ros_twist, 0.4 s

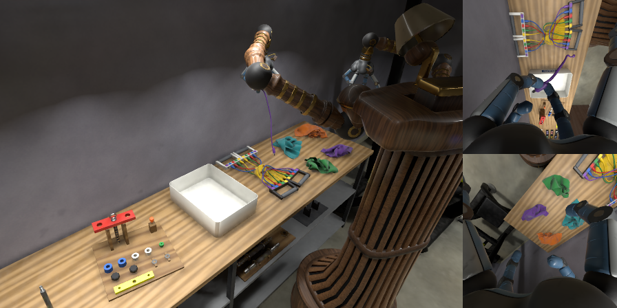R 571 -152 526, 0 0 -100, 88 47 0, 163, tips 0 -148 155, 79 1 179, 0 35 132, -80 0 179. L 596 469 564, 0 1 -100, -33 -95 -1, 163, tips 0 149 155, 3 -1 171, 0 -34 132, -23 1 182. Base. Camera -903 1095 1170, 80 -26 -54, -28 -96 5

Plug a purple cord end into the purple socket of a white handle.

right_twist: {linear: {x: -0.001, y: -0.001, z: 0.000}, angular: {x: 0.00, y: 0.00, z: 0.00}}
right_gripper: {position: 0.163}
right_thumb: {thumb_x: 0.000, thumb_y: 0.000, thumb_z: 0.000}
right_index: {index_x: 0.000, index_y: 0.000, index_z: 0.000}
right_middle: {middle_x: 0.000, middle_y: 0.000, middle_z: 0.000}
right_ring: {ring_x: 0.000, ring_y: 0.000, ring_z: 0.000}
left_twist: {linear: {x: 0.118, y: -0.183, z: -0.116}, angular: {x: 0.00, y: 0.00, z: 0.03}}
left_gripper: {position: 0.163}
left_thumb: {thumb_x: 0.000, thumb_y: 0.000, thumb_z: 0.000}
left_index: {index_x: 0.000, index_y: 0.000, index_z: 0.000}
left_middle: {middle_x: 0.000, middle_y: 0.000, middle_z: 0.000}
left_ring: {ring_x: 0.000, ring_y: 0.000, ring_z: 0.000}
cmd_vel: {linear: {x: 0.000, y: 0.000}, angular: {z: 0.000}}
